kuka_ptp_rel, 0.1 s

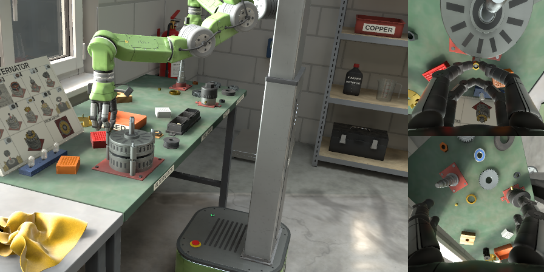R joints 34 -29 88 51 125 142 -60, 398 -412 242, 0 0 -100, -87 49 0, 126, tips 19 -83 141, 18 82 142, -18 83 142, -18 -83 141. L joints 46 -16 65 45 38 -115 -88, 370 492 114, 0 0 -100, -16 99 0, 8, tips 18 11 146, 18 -12 146, -18 -5 146, -18 5 145. Torso joints 780. Base. Camera -297 1672 614, 26 -90 -36, -95 -30 8

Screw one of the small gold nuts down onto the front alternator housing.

L: PTP_REL {A1 -0.13, A2 -0.58, A3 -0.79, A4 1.96, A5 0.64, A6 -0.81, A7 -11.63}
L: GRIP(0.0)
